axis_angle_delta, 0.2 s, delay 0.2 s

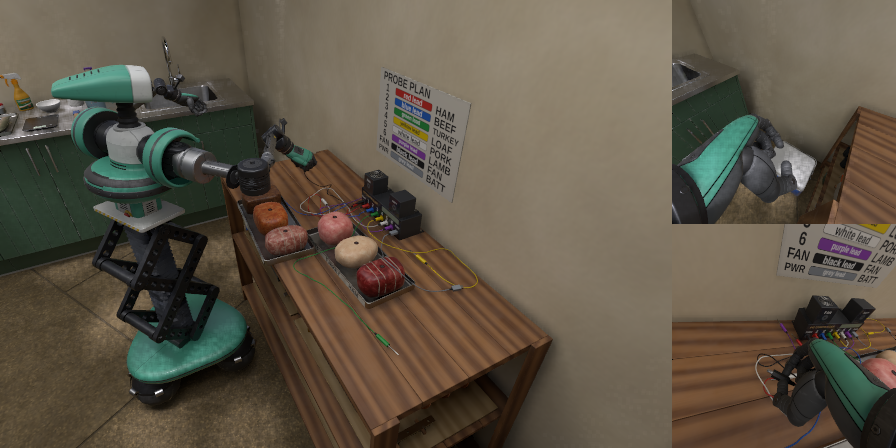R 487 -407 145, 33 17 -93, 42 -91 -2, 0, tips 19 36 105, 19 56 107, 7 45 62, -10 43 56, -22 42 51. L 537 210 244, 17 -57 -81, -94 -33 3, 11, tips 18 -29 106, 17 -66 108, 6 -44 74, -10 -40 66, -22 -40 59. Base. Camera -711 -1291 905, 70 43 -57, 52 -85 0

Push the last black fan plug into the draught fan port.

right position: -1.2 -6.1 0.0; rotation: -0.02 0.04 -1.00 18.8; thumb: 0.2 1.5 -0.8; index: 0.3 -1.4 -0.9; middle: 0.0 0.1 -0.1; ring: 0.0 0.0 0.0; little: 0.0 0.1 -0.2
left position: 0.0 0.0 0.0; gripper: 1.1; index: 0.0 0.0 0.0; middle: 0.0 0.0 0.0; ring: 0.0 0.0 0.0; little: 0.0 0.0 0.0
